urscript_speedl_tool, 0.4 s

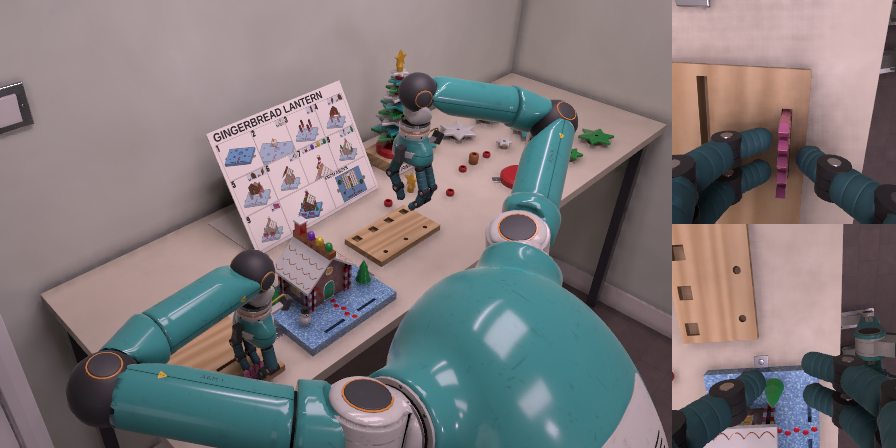R 152 738 1134, -1 100 0, 69 0 -73, 23, tips 0 -21 145, 12 19 146, -12 20 147. L -143 896 814, -5 100 6, 69 7 -72, 15, tips 0 16 145, 12 -16 147, -12 -16 147. Base. Camera 937, 0 58 82, 100 0 0

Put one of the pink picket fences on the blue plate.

speedl(in_tool([0.000, 0.000, 0.000, 0.00, 0.00, 0.00]), a=5) # right
rq_move(208) # right
set_thumb([0.000, 0.000, 0.000]) # right
set_index([0.000, 0.000, 0.000]) # right
set_middle([0.000, 0.000, 0.000]) # right
speedl(in_tool([0.000, 0.001, 0.002, 0.00, 0.00, 0.00]), a=5) # left
rq_move(242) # left
set_thumb([0.000, -0.010, -0.001]) # left
set_index([0.000, 0.012, 0.000]) # left
set_middle([0.000, 0.013, 0.000]) # left
set_base([0.000, 0.000, 0.000])
